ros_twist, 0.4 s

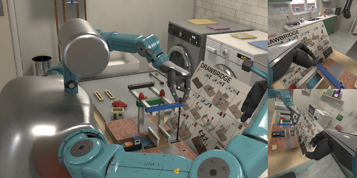R 507 -275 292, -27 27 -93, 71 71 0, 32, tips 15 23 124, 21 70 125, 4 70 125. L 503 39 198, -18 -52 -83, -94 35 -2, 1, tips 15 -36 124, 16 -59 125, 7 -45 63. Base. Camera -40 -856 673, 35 85 -39, 93 -38 1

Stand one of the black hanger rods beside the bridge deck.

right_twist: {linear: {x: 0.000, y: 0.000, z: 0.000}, angular: {x: 0.00, y: 0.00, z: 0.00}}
right_gripper: {position: 0.032}
right_thumb: {thumb_x: 0.000, thumb_y: 0.000, thumb_z: 0.000}
right_index: {index_x: 0.000, index_y: 0.000, index_z: 0.000}
right_middle: {middle_x: 0.000, middle_y: 0.000, middle_z: 0.000}
left_twist: {linear: {x: 0.000, y: 0.000, z: -0.005}, angular: {x: 0.00, y: 0.00, z: 0.00}}
left_gripper: {position: 0.000}
left_thumb: {thumb_x: 0.000, thumb_y: 0.006, thumb_z: 0.001}
left_index: {index_x: -0.002, index_y: -0.005, index_z: 0.002}
left_middle: {middle_x: 0.000, middle_y: 0.000, middle_z: 0.000}
cmd_vel: {linear: {x: 0.000, y: 0.000}, angular: {z: 0.000}}
